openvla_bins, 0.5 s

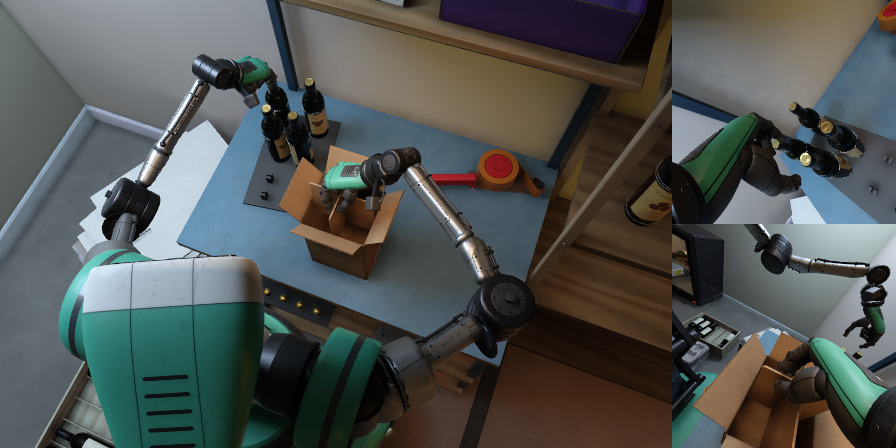R 1 -37 1245, -11 56 82, -93 -35 11, 0, tips 15 40 124, 24 54 125, 6 53 126, -10 43 56, -22 42 51. L -186 -322 1406, -1 33 95, -67 70 -25, 36, tips 15 -11 124, 15 -81 125, 6 -43 74, -10 -40 66, -21 -39 59. Base. Camera 1448, -8 -39 -92

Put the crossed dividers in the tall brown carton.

132 153 187 119 147 120 0 128 128 128 128 128 128 128 128 128 128 128 128 128 128 128 129 130 132 128 128 128 95 128 128 128 128 128 128 128 128 128 128 128 128 127 128 128 128 128 128
